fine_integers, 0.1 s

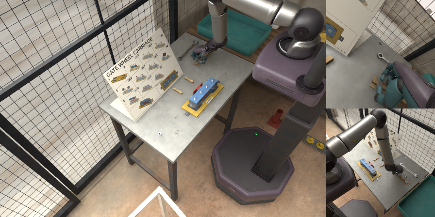R 534 -49 811, 0 0 -100, 100 0 0, 6, tips 18 31 107, 18 60 108, 7 44 69, -10 40 61, -21 39 55. Base. Camera -75 898 1883, 42 -42 -81, -76 -65 -6
53362,-4866,81055,-22136,-22244,22,606,1764,3093,10711,1817,6042,10846,652,4356,6911,-967,3984,6105,-2058,3902,5491,0,0,0

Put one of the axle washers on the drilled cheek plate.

52892,-3120,82926,-22132,-22250,22,0,1767,3532,10493,1906,5506,10604,652,4357,6646,-970,4038,5894,-2066,3952,5333,18,4,-3
